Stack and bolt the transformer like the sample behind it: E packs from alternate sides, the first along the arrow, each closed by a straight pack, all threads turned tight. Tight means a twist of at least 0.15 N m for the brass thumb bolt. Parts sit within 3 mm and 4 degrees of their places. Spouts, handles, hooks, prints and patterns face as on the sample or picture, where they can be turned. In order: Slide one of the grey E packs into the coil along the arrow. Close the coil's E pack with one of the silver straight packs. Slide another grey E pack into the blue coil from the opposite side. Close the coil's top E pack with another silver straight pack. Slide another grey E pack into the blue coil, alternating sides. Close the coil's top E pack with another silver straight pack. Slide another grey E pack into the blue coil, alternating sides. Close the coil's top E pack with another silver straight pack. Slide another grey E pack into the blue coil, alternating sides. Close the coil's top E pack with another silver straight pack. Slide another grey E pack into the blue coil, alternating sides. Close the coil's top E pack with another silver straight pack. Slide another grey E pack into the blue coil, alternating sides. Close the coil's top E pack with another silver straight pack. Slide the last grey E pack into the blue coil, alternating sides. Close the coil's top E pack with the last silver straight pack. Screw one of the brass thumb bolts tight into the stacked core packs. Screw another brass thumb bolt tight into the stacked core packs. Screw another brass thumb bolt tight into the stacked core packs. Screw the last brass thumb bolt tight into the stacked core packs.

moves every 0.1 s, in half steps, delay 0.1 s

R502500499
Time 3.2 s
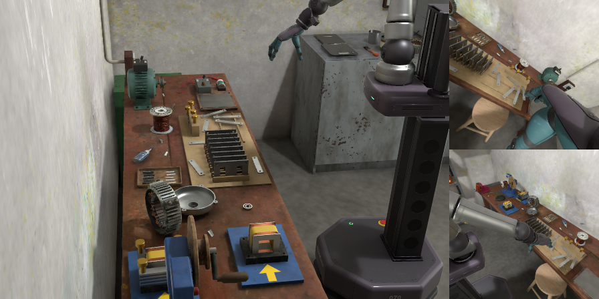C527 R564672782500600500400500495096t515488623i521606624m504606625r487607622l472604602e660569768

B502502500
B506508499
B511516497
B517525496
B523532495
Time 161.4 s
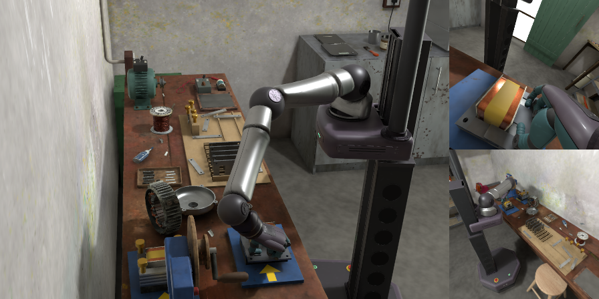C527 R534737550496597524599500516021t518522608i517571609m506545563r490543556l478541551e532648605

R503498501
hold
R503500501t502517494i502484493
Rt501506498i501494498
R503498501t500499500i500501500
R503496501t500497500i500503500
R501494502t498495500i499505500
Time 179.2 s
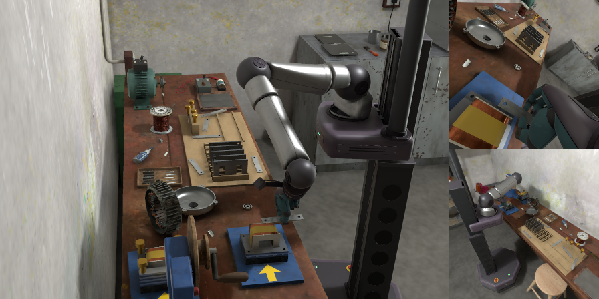C527 R545727576501600494488506599006t518532607i518560609m507546562r490543556l478542551e523633624

R488540499481504498500
R487552500479506497500
R490546498484504499500t501511493i501493497
R497530499t500504498i500497499
R500512500t500499500i500501500
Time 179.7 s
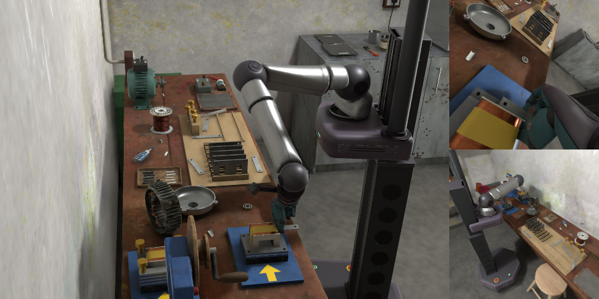C527 R543736575503598483491517598006t517532607i518560609m507546562r490543556l478542551e521637629

Rt501496501i500503500
R501498502t500495501i499505500
Rt500494500i499507499m500499505r500498504l501498503
Rt499497499m500499506l500499503
Rt500500498i500502499m500500506r500498507l501498505
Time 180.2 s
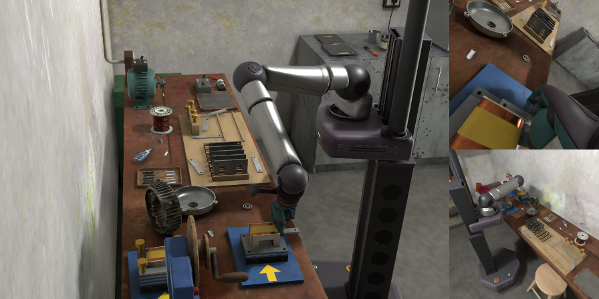C527 R542737575502598482491518598015t518526608i517567609m507545565r490542558l478541553e520638629

Rm500500506r500500504l500499503
Rm500499505r500500504
Rm500499504r500500502l500500502
Rr500500502
Rr500500502
Rl501500502
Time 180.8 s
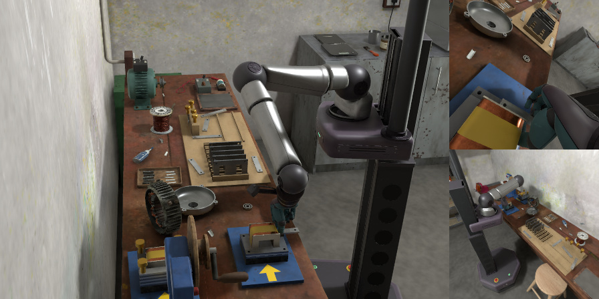C527 R542737575502598482491518598014t518526606i517568608m507544574r490541565l478540558e520638629

Rt500505500i501495500r500499501
R503494501507500501500
R507490501514500502500i501495500
R537490503526498504500i500495500
R570492508530496504500t500501500i500495500e527516430
R594494512528496503500t500502500i500495500e531518429
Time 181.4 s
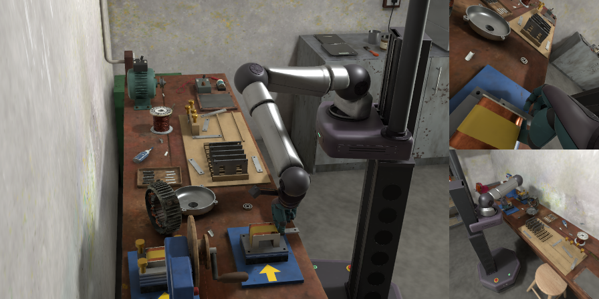C527 R544736575501599490490510599006t518531606i518562608m507544574r490540566l479539559e522638624

R595498516520498504500t500503500e528518441
R573502515512500501500t500503500e519518460
R546508510t500503500
R522516505502500499500t500503500
R508520503t500501499i500497499
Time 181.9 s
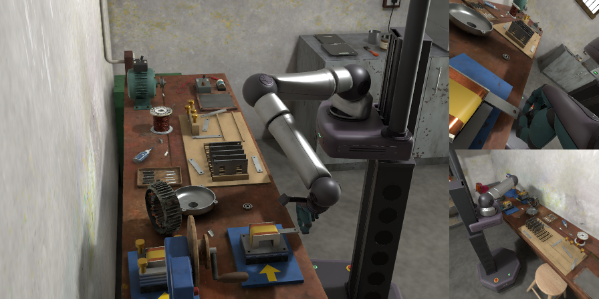C527 R561736578500600504488496599000t518535607i518557608m507544574r490540566l479539559e527642613

R498516501t500502500i500499500
R490510498t500503498i501496498m500500499r500500499l500500499
R488504497t500501500i500501500m500500501r500500501l500499500
R484500499r500500501
R477498497l500500501
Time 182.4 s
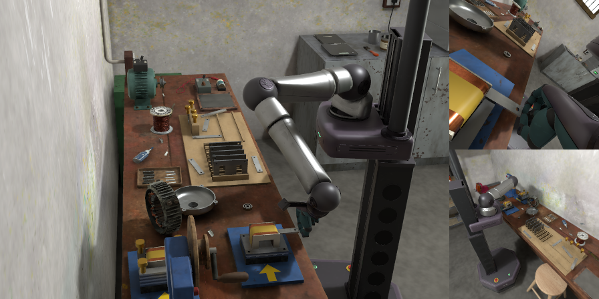C527 R560739578500600505488495599000t518538605i519554607m507544573r490540566l479539559e528644612

R470498496
R463498495r500500499
R463498495
R462498493
R464498494
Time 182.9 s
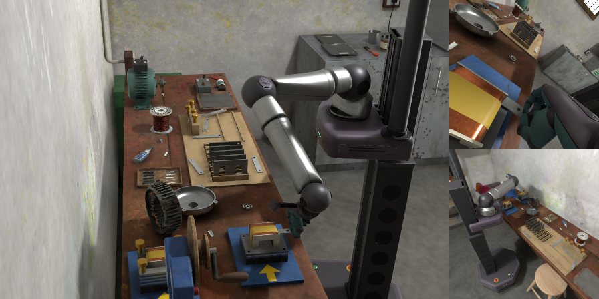C527 R554739577500600505488495599000t518538606i519556608m507544575r490540566l478539560e527643614

R472498495
R479498498
hold
R496498500
hold
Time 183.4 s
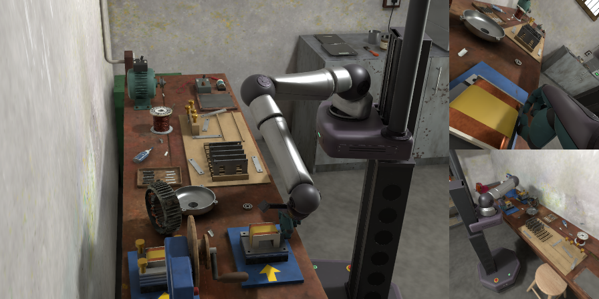C527 R547739576500600505488495599000t518538606i519556608m507544575r490540566l478539560e526643615

hold
hold
hold
R508492503500496500500
R512488508500488500500t500500501
R507484521500462500500
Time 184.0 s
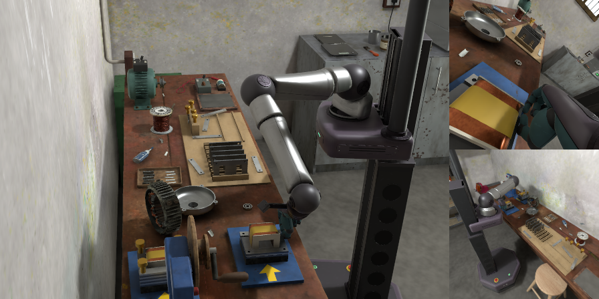C527 R548739576500600505487495599000t518538606i519556608m507544575r490540566l478539560e526643615

R498486534498436501500
R488488541500416500500e499460516
R482490537500410500500t500500499e496458524
R476494529500408500500
R472498520500410500500
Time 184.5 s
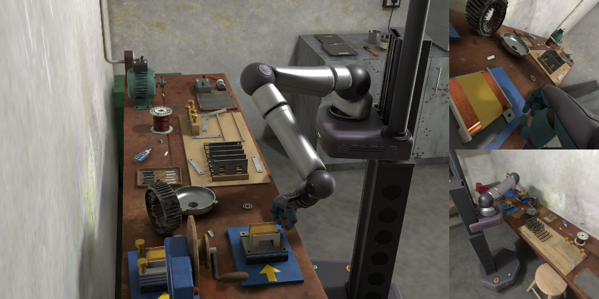C527 R546736582498600503438496578000t518538606i519556608m507544575r490540566l478539560e526635618

R468500512501410502500
R465502505501410502500
R462504500498408501500
R459504497498410501500e493460552
R455506492498422501500e491470553
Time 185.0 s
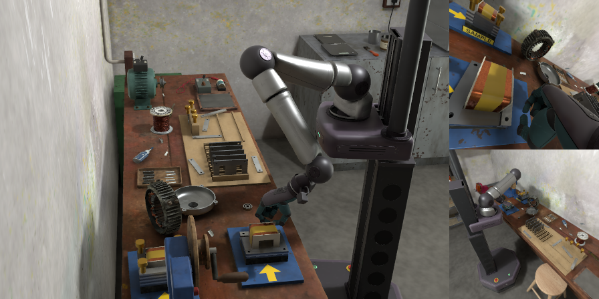C527 R537737584496600501402496519000t517538606i519556608m507544575r490540566l478539560e525625625

R451508489501440502500
R460510485500464500500
R474508481
R488506479498496501500
R499502478
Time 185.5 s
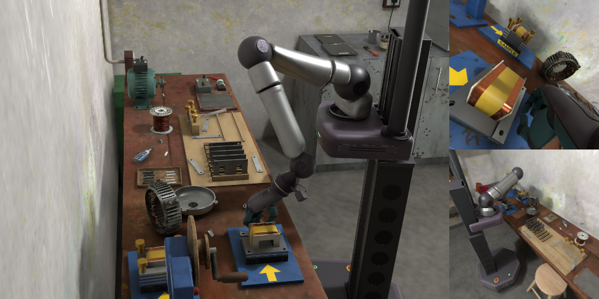C527 R529739580496600500401496484000t517538606i519556608m507544575r490540566l478539560e524620633

R503500483
R504498489
hold
hold
R503494505
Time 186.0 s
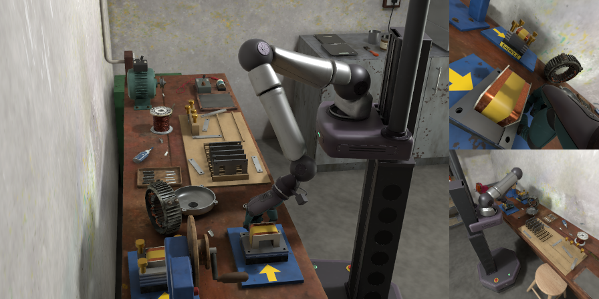C527 R529740577496600499401496484000t517538606i519556608m507544575r490540566l478539560e524622630

R501486511
R500464513
R501440511
R501414506e524428537
R502400504e531418543
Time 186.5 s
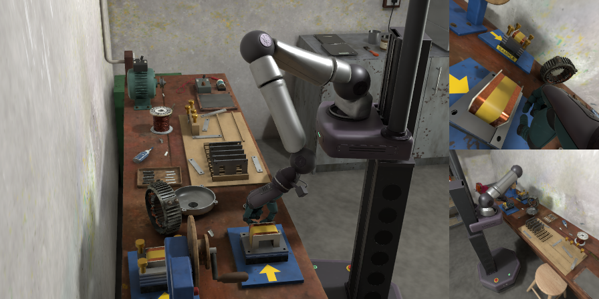C527 R528732579496600499401496484000t517538606i519556608m507544575r490540566l478539560e525616633

R502410504
R503430503
R503460501
hold
hold
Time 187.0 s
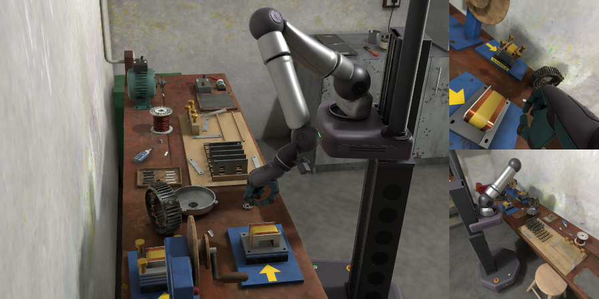C527 R528717579496600499401496484000t517538606i519556608m507544575r490540566l478539560e531602640

hold
hold
Rt500494507i499508504m499501504r500500501
Rt500472516i497533510m498512523r499502515l501499504
Rt499444511i496556505m496546539r497524541l499506529
Rt496439496i500559494m497576528r496566544l494540544
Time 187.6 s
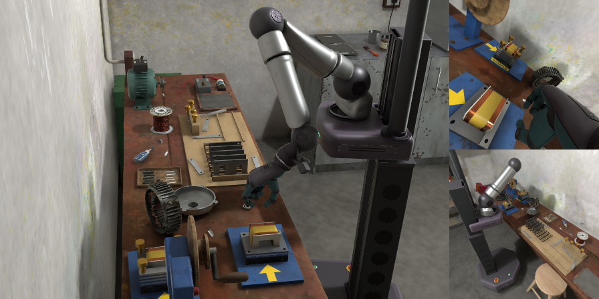C527 R528717579496600499401496484028t518520619i516578617m505550591r490540576l479538563e532601641

Rt497455485i503533492m498572507r497580523l488577524
Rt497479486i506518492m501543493r501561499l492574496
Rt500493493r502530490l495545479
Rt501498497r501513493l502513489
R502498504t501503503i501496504m501495504r500498503l503499501
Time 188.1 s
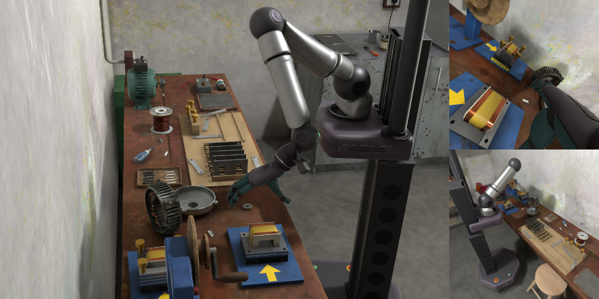C527 R528717579496600499401496484096t514464607i521629608m503630609r488627607l468621588e532601641

R499496518498500496500t501504504r500496504l503499502
R493496538497500493500t500504504i500495504m500495504r500495504l501499501
R484496576493502490500t500504504i500495504m500496504r500497502l501499502
R478496609491502484500t500504503e516470620
R472494636492502482500e532460646
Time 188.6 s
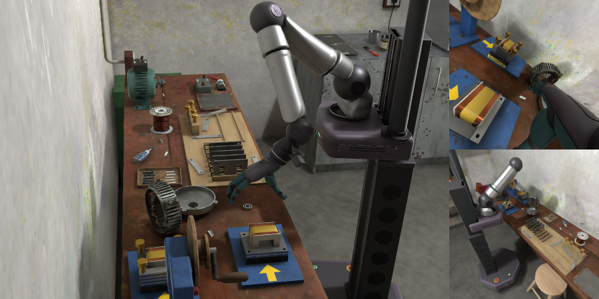C527 R527716587500600497401500485096t515470612i521622614m504623615r488623611l471619590e532599647

R472494649493500481500t500501500i500498501m500499500
R472494654497498484500t500506503i500496502m500497501
R473494651497494488500t500500501i500499500m500499500
R473494638486494493500t500505503i500497501m500498501e580470613
R475496624475494494500t500510505i500494502m500496501e578494627
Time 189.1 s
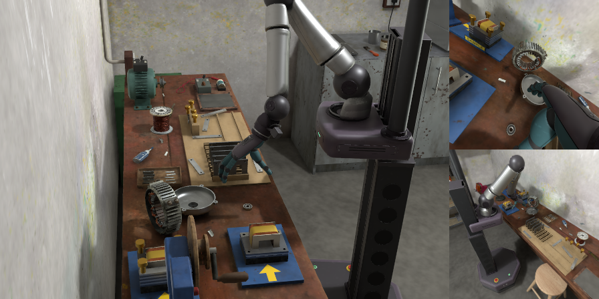C527 R520715619513599493402511483096t515474615i521618616m504620616r488622611l471618591e543589678

R481498617467496495500t500498499i500503499m500501500e581524652
R483498616463496497500t500495497m500503499
R481498617461496500500
R479498626458494504500
R476498639452494505500
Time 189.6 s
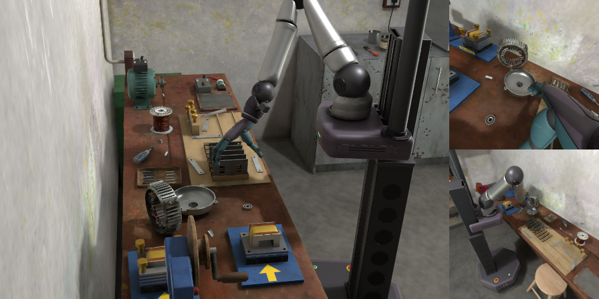C527 R514715644516593468403508476096t515473614i521621615m504621616r488622611l471618591e562594711

R472498656443496504500
R471498663436500501500
R473500666431502499500
R472504665428504496500e539628552
R474510659429506493500
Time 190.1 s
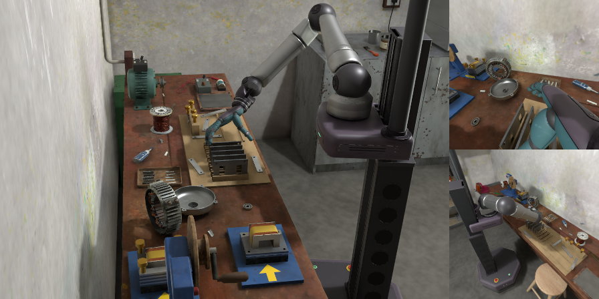C527 R507714677516569430404495474096t515473614i521621615m504622616r488622611l471618591e588620738

R476520650433506493500
R481528626444506493500
R488532589458506495500
R496526553474504496500
R499514522
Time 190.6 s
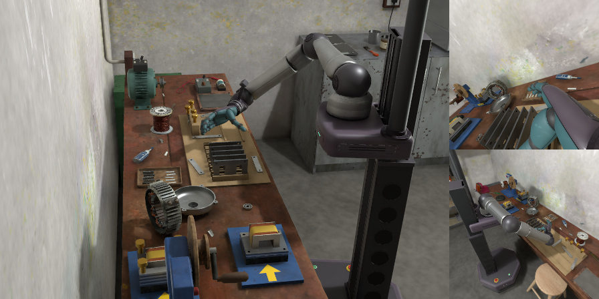C527 R502718705514532406402491482096t515473614i521621615m504622616r488622611l471618591e587648743

hold
hold
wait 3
R500498496
hold
R500498496
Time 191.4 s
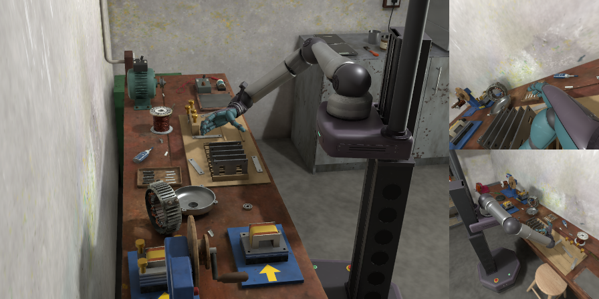C527 R502719707514529405402490483096t515473614i521621615m504622616r488622611l471618591e586652743

hold
hold
R503506488t500501501i500499501m500499501r500499501l500499501
R504514476
R508528461i500499500
R509538452
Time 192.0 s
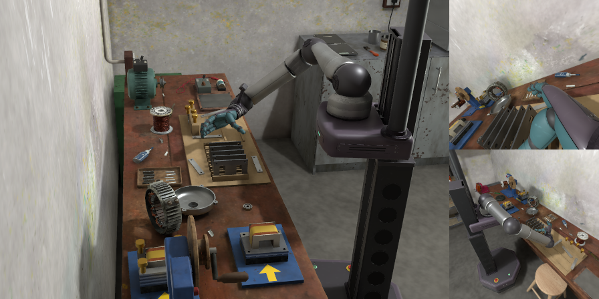C527 R502720704514529405402490483096t515473615i521620615m504621616r488621612l471618592e586653743

R509546452
R507550462
R506542475
R505530487
R502514495
